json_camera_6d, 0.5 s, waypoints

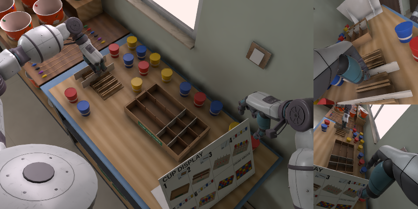R 304 58 900, -3 54 84, -37 -79 50, 48, tips 22 11 153, 22 104 155, 8 55 93. L -305 -168 1418, 6 59 81, -81 -44 38, 0, tips 21 -48 153, 25 -68 156, 8 -55 93. Camera 1169, 2 -54 -84
{"right": {"position": [0.304, 0.058, 0.900], "rotation": [-0.929, 0.297, -0.219, -0.369, -0.787, 0.495], "gripper": 0.048, "thumb": [0.022, 0.011, 0.153], "index": [0.022, 0.104, 0.155], "middle": [0.008, 0.055, 0.093]}, "left": {"position": [-0.305, -0.168, 1.418], "rotation": [-0.579, 0.678, -0.454, -0.813, -0.438, 0.382], "gripper": 0.000, "thumb": [0.021, -0.048, 0.153], "index": [0.025, -0.068, 0.156], "middle": [0.008, -0.055, 0.093]}}

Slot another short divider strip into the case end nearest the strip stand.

{"right": {"position": [0.305, 0.058, 0.900], "rotation": [-0.929, 0.297, -0.219, -0.369, -0.787, 0.495], "gripper": 0.048, "thumb": [0.022, 0.011, 0.153], "index": [0.022, 0.105, 0.155], "middle": [0.008, 0.055, 0.092]}, "left": {"position": [-0.304, -0.178, 1.402], "rotation": [-0.579, 0.678, -0.454, -0.813, -0.438, 0.382], "gripper": 0.000, "thumb": [0.022, -0.060, 0.149], "index": [0.027, -0.055, 0.150], "middle": [0.009, -0.054, 0.086]}}
